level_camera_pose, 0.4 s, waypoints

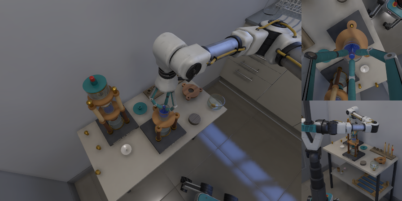R 38 552 339, -1 100 -2, -41 -2 -91, 19, tips 0 -16 199, 14 9 199, -14 8 199. Base. Camera 835, -3 83 56, 100 4 0
R510638335499600498459498409019t500500500i500500500m500500500 B500500500

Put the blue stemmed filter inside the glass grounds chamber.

R510636335499600498459498409003t500508501i492495501m508495501
